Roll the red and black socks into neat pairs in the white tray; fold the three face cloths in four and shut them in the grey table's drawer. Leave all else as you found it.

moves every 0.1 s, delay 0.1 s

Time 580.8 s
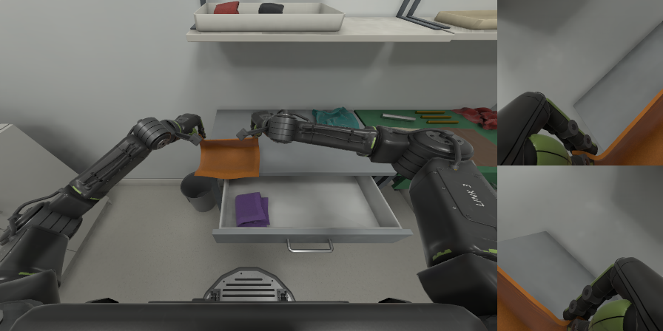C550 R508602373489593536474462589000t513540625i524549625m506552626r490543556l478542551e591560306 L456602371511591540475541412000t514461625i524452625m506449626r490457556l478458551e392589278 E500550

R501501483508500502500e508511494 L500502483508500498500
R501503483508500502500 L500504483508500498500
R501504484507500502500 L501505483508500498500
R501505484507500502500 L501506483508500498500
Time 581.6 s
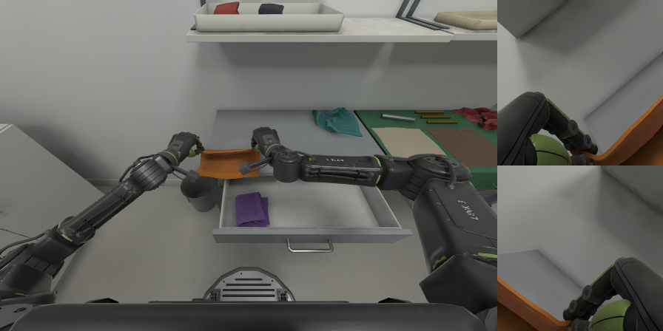C550 R508606361483581557478441578000t513540625i524549625m506552626r490543556l478542551e597573300 L456607358517578560479563425000t514461625i524452625m506449626r490457556l478458551e388599259 E500550

R501508486507500502500e502512494 L501510487506501498500
R500509487507500502500 L500511488506500499500
R501510488506500502500 L500512488506500499500
R501512488506500502500 L501513488506500498500
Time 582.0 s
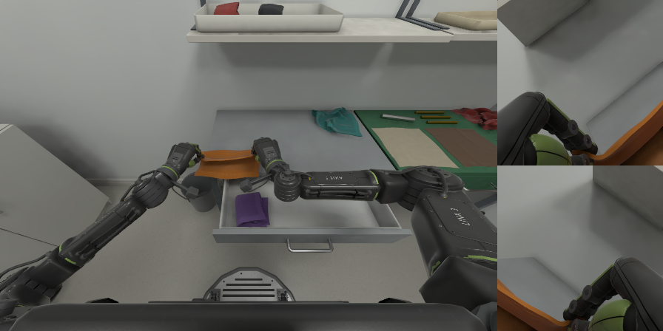C549 R508611355481573565480432571000t513540625i524549625m506552626r490543556l478542551e598579297 L456613353519571568480570432000t514461625i524452625m506449626r490457556l478458551e390605249 E500550

R501512488506500501500 L501513489506500498500
R500511489505500501500 L501512490506500498500
R500511490505500502500 L500512490506500499500
R501513490506500502500 L500508494
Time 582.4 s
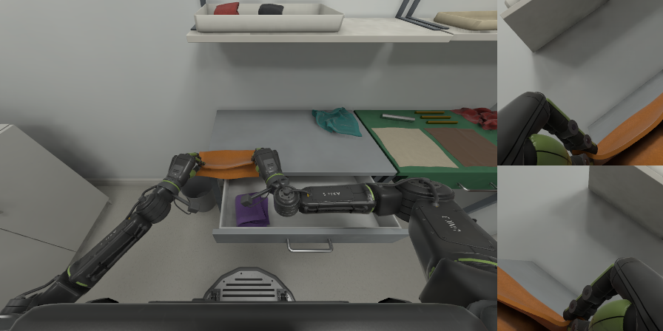C549 R508615351480568570481427566000t513540625i524549625m506552626r490543556l478542551e598586294 L456618349521565573482576437000t514461625i524452625m506449626r490457556l478458551e397613238 E500550

R501512491506500501500
R501507494
Re500500501
L500499499
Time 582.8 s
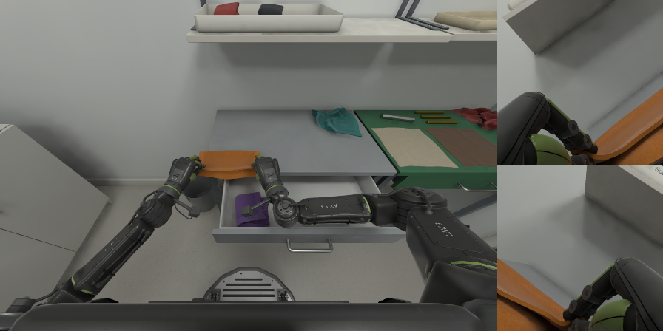C549 R508618349479564574482423562000t513540625i524549625m506552626r490543556l478542551e598589292 L456618349521565574482576438000t514461625i524452625m506449626r490457556l478458551e398614237 E500550

hold
hold
hold
R500500498 L501500498
R500502496 L501502496
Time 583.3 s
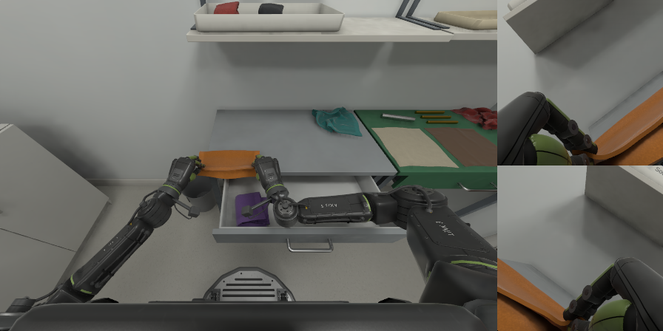C549 R508618349479564574482423562000t513540625i524549625m506552626r490543556l478542551e598588292 L456618349521565574482576438000t514461625i524452625m506449626r490457556l478458551e398614237 E500550

R500504494 L501503495
R500504494 L501503494
R501503494 L500502495
R501503495 L500502496
